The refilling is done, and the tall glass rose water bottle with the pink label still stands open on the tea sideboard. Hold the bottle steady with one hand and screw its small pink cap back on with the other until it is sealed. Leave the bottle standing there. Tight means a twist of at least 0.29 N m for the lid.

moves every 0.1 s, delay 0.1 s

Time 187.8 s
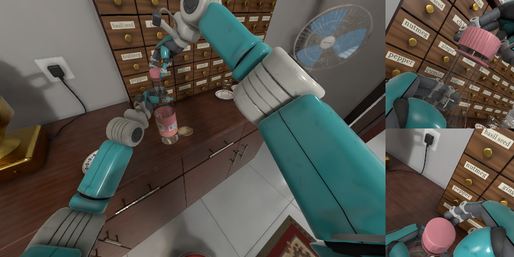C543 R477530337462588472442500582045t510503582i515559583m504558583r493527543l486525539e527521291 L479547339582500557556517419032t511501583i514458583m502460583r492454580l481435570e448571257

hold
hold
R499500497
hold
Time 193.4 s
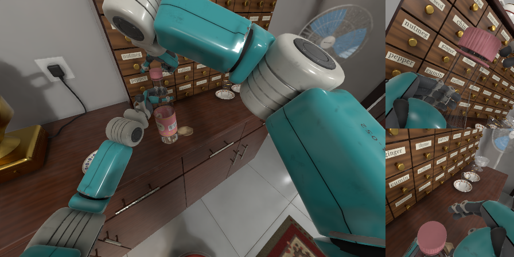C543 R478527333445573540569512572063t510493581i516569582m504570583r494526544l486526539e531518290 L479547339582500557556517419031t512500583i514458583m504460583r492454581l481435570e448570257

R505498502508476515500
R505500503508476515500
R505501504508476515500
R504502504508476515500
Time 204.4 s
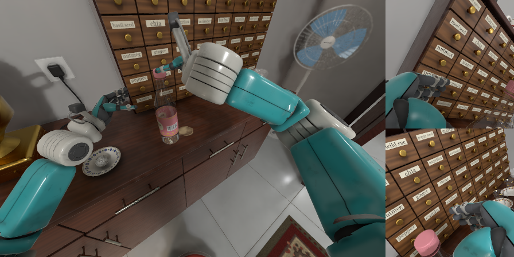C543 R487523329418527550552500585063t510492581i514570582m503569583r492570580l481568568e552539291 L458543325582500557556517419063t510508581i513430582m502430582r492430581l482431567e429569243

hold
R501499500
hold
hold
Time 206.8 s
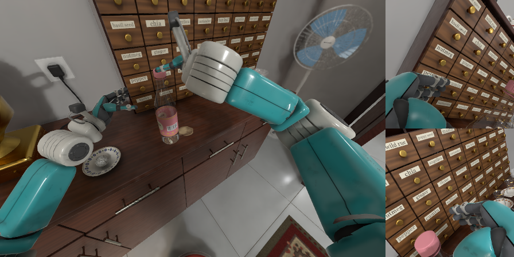C543 R487523329417526550552500586063t510492581i514570582m503569583r492570580l481568568e552539291 L458543325582500557556517419063t510508581i513430582m502430582r492430581l482431567e429569243

hold
hold
hold
hold
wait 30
done
